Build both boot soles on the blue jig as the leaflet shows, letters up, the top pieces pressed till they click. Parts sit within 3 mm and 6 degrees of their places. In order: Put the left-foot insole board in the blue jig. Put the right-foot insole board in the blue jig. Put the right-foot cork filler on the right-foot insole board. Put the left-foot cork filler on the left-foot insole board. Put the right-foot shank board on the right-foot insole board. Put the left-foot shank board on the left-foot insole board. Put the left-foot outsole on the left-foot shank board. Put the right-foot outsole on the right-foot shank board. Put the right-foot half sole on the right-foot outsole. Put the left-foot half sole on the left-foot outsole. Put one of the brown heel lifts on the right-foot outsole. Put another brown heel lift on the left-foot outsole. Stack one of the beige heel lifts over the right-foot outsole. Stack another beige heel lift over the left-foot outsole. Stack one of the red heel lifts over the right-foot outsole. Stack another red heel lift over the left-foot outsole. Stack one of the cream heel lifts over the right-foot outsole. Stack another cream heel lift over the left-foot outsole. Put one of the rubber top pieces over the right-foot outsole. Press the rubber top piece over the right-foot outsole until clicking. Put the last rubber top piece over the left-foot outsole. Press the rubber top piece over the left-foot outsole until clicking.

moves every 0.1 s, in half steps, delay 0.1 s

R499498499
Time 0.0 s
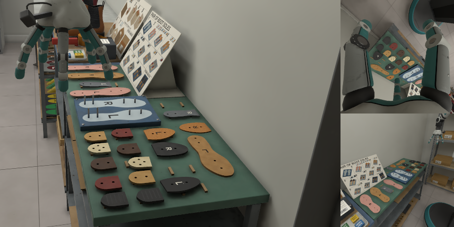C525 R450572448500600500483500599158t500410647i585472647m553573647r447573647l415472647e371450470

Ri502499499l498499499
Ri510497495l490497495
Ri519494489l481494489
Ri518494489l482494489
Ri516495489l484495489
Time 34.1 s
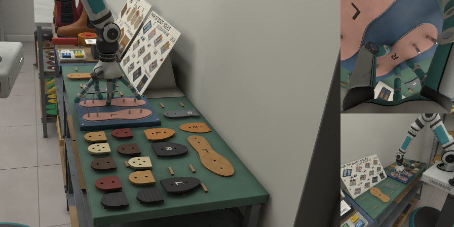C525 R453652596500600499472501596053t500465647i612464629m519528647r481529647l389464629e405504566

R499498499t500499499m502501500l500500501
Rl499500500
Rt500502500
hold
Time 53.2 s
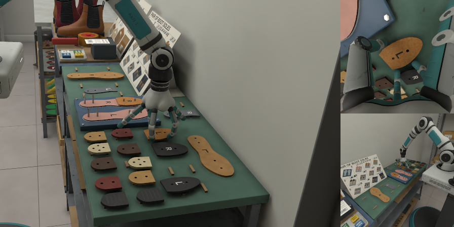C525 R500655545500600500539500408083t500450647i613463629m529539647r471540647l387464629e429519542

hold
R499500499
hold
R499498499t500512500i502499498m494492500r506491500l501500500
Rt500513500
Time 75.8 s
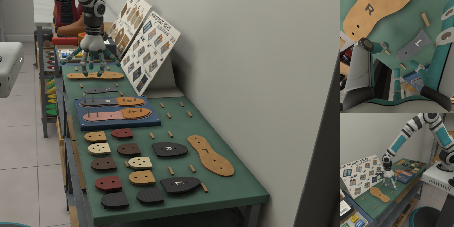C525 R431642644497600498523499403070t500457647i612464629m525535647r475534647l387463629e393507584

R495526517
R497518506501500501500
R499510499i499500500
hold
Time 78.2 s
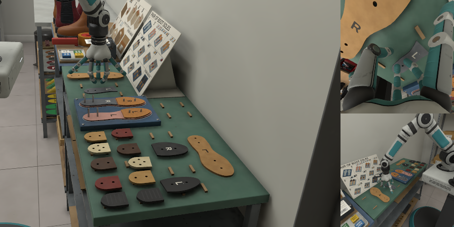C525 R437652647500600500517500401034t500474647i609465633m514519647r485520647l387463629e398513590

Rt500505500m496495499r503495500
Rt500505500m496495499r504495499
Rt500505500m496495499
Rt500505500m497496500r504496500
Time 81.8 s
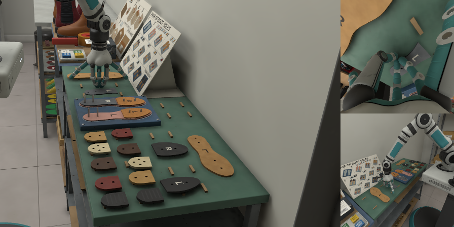C525 R439655642500600500518500402007t500489646i613463629m507509647r493509647l387463629e399514589

R499480496500452500500t500489500m507510500r493510500
R499482493500434500500t500489500m507510500r493510500
R499484493500426500500t500489500m507510500r493511500
R499486493500426500500t500488500m507510500r493510500
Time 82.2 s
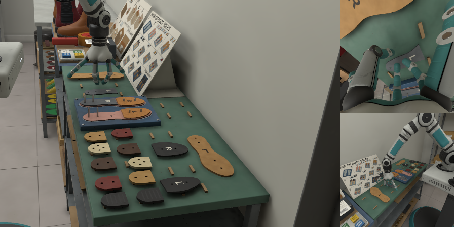C525 R439651641500600500543500410028t500477646i613463629m513517646r487517646l387463629e398511587

R497488492500424500500t500488500m507510500r493510500
R497490492500424500500t500489500m507510500r493509500
R497490492500426500500
R499490493500426500500
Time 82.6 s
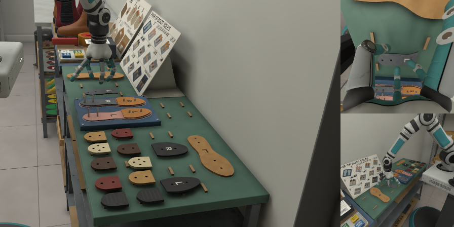C525 R438648640500600500588500452059t500462646i613463629m522530646r478530646l387463629e397510585

R498490490500424500500
R498492490500424500500
R497492489500426500500
R497494489500426500500
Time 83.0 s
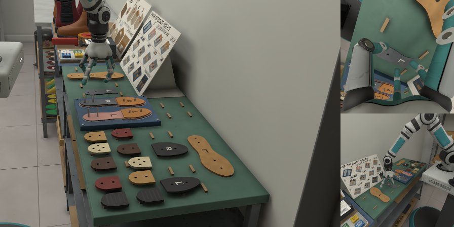C525 R438647638500600500600500506067t500458646i613463629m525534646r476533646l387463629e397508584

R497494489500426500500
R498494490500426500500
R497494489500424500500
R497494489500424500500
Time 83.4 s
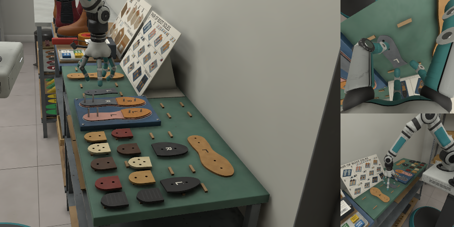C525 R438646637500600500586500551068t500458646i613463629m525534646r476533646l387463629e396507582

R498496487501426499500
R498496487501426499500
R497496486500426500500
R497496486500426500500
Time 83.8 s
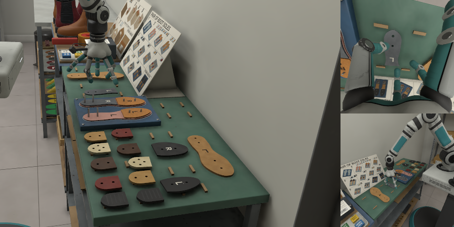C525 R438645634500600501539499592068t500458646i613463629m525534646r476533646l387463629e396506581

R496498484500424500500
R496500484499426499500
R498504487499434499500
R498506490500444500500
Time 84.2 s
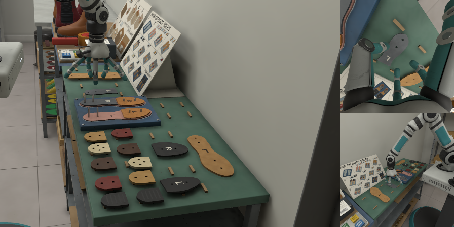C525 R437645632500600500485500599068t500458646i613463629m525534646r476533646l387463629e395505579

R497506494500466500500
hold
R499498499
hold
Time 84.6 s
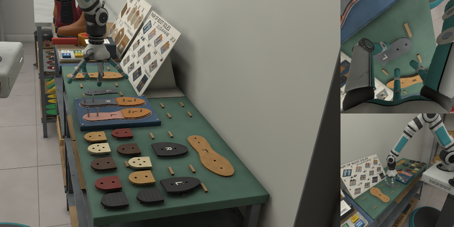C525 R437647631500600500459500591068t500458646i613463629m525534646r476533646l387463629e396506580

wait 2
R497508497
R497520497500504500500
R497532497500506500500
R497536497500508500500
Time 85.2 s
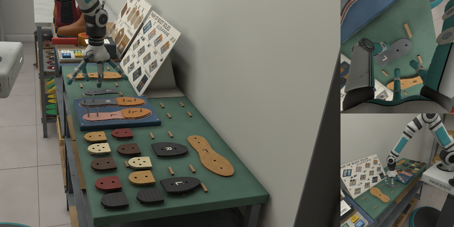C525 R437649631500600500461500592068t500458646i613463629m525534646r476533646l387463629e397507581

R497530497
R497522497
R500514497
R500508497
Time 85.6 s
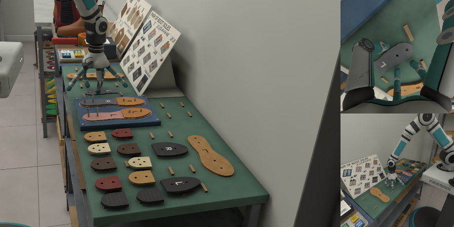C525 R437655631500600499464500593068t500458646i613463629m525534646r476533646l387463629e399510584

R499502499
hold
R499498499
hold
Rt500510500i499500500m495492500r505493500l501500500
Rt500515500
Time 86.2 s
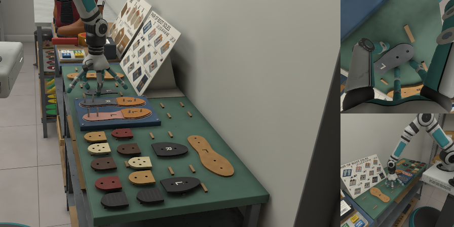C525 R437657631500600499464500593068t500458646i613463629m525534646r476533646l387463629e400511585

Rt500514500
hold
Rt500505500m498498500
Rt500506500m497497500r502497501
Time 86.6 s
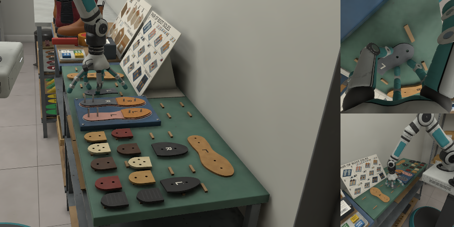C525 R437657631500600500464500593048t500472647i610464630m520528647r480528646l389463629e400511585

Rt500506500m496496500r503496501
Rm495495499r503495500
Rt500504498m495493498r504494499
Rt500503497m496493496r504493497
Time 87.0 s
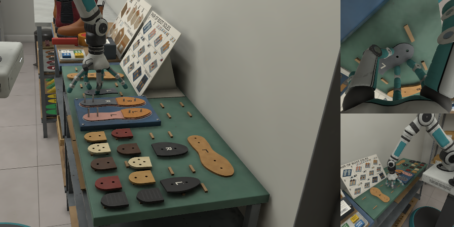C525 R437656631500600499464501593046t500474648i610464630m519528648r480528648l388463629e400511585

hold
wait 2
R499498496
R499496496
R499494496
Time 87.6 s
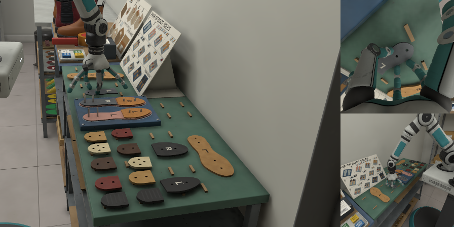C525 R437657631500600499464501593045t500472647i610464630m518526646r481526647l388463629e400511585

R499492499
R499488499
R499484499
R499476496
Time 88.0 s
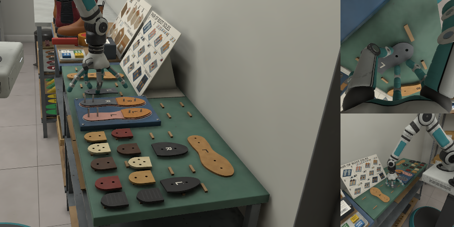C525 R437655631500600500464500593044t500472647i610464630m518526646r482525647l388463629e399510584

R499468493
R501456484
R504444470
R509442445500502500500
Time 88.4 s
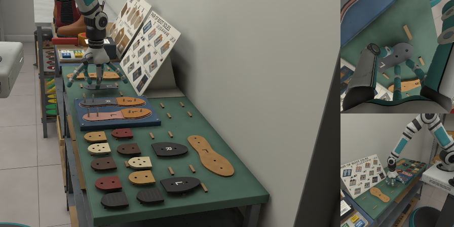C525 R437649629500600500464500593044t500472647i610464630m517526646r482525647l388463629e397506580

R513448421500504500500
R516462404
R519476395500504500500
R520488391500504500500
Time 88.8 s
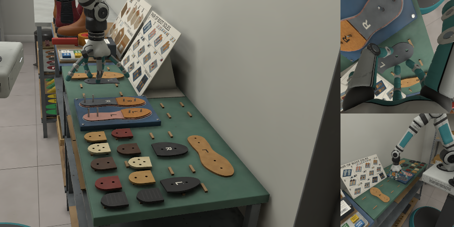C525 R440638614500600500465500594044t500472647i610464630m517526646r482525647l388463629e392498568

R519496389500504500500
R519498389
R519498389499504499500
R520498394
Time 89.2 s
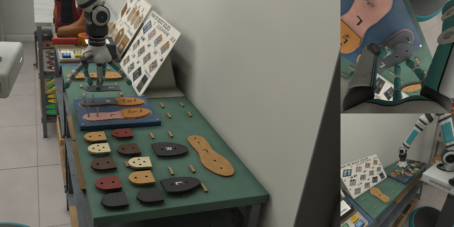C525 R444637591499600501468499595044t500472647i610464630m517526646r482525647l388463629e391495556

R517500399497502500500
R515502416497502500500
R511506435
R507510459
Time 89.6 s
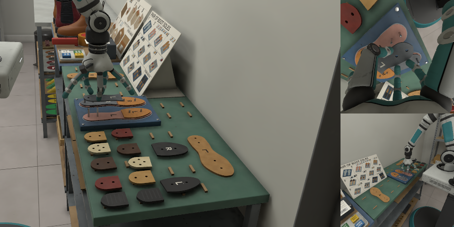C525 R448637570500600501470499595044t500472647i610464630m517526646r482525647l388463629e390493549

R504512476
R500508489
R499502496
hold
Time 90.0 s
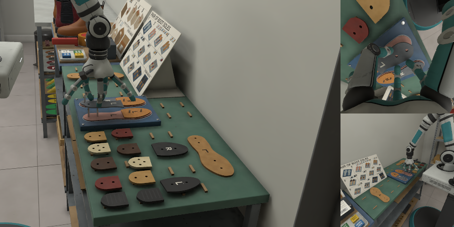C525 R449640564500600500470500595044t500472647i610464630m517526646r482525647l388463629e392494548

hold
hold
R499500499501502499500
R497504500503502494500
R496508501504500493500
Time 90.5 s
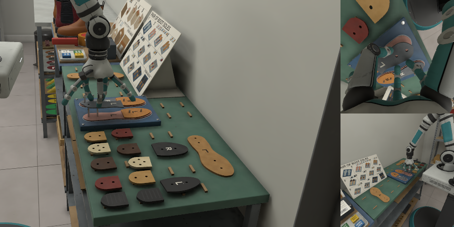C525 R449640565501600500471500596044t500472647i610464630m517526646r482525647l388463629e392494548

R496508501503500494500
R497508500
R499508499
R500506497
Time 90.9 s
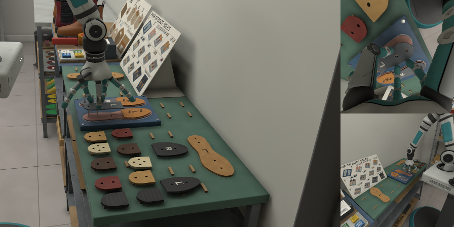C525 R449642565504600502471500596044t500472647i610464630m517526646r482525647l388463629e393494548

R500508497
R499510499
R499510499
R499508499
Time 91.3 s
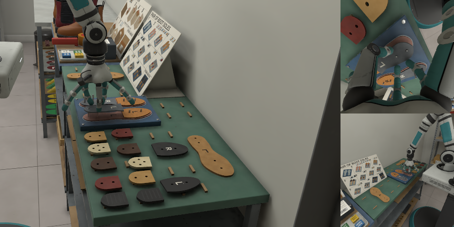C525 R449644565504600502471500596044t500471647i610464630m517525646r482525647l388463629e395495549

R499510499
R499510499
R499510499
R497510497
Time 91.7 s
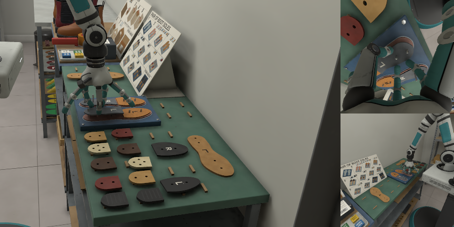C525 R449646565504600502471500596044t500471647i610464630m517525646r482525647l388463629e397496549

R497510497
R499510499
R499510499
R499510499
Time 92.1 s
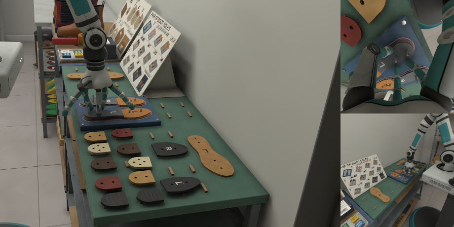C525 R449649565504600502471500596044t500471647i610464630m517525646r482525647l388463629e399497550

R499506499
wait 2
Rt500502500i501500499m501501501r499501500
Rt500501500i501500500m501500500
Rt500499500i501500500r500501500
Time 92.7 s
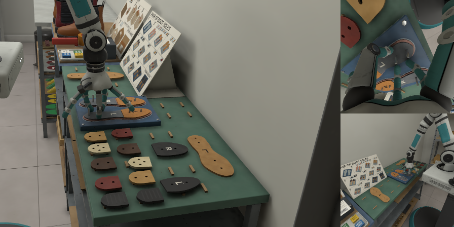C525 R449650565504600502471500596044t500471647i610464630m517525646r482525647l388463629e401498550

Ri499500500m500501500r500501500
Rt500498500i499500500m500501500r499501500
Rt500498500i499500500m501502500r499501500
Rt500495500m502503500r498503500
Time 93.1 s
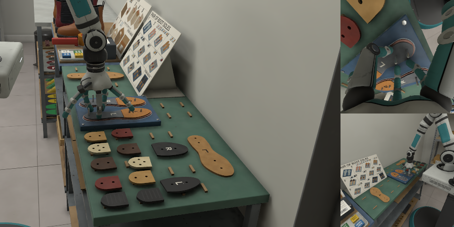C525 R449650565504600502471500596046t500470647i609464631m518526646r482526647l388463629e401498550

Rt500490499i502499499m505506500r496505500
Rt500485499i501500500m507509501r494507500l499500500
Ri500500501m507509501r494507500
Rt500495500i501500500m505506501r496505500
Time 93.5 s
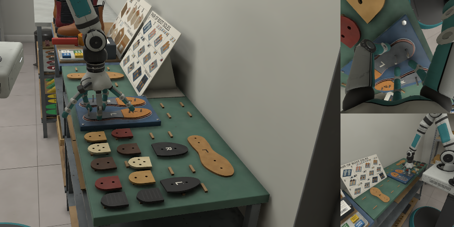C525 R449650565504600502471500596064t500458646i611464630m523533646r477531647l387463629e401498550

Rm502502500
Ri502500498m500499500
Rt500501500i501500499
R497496497
R497486497
R500472497
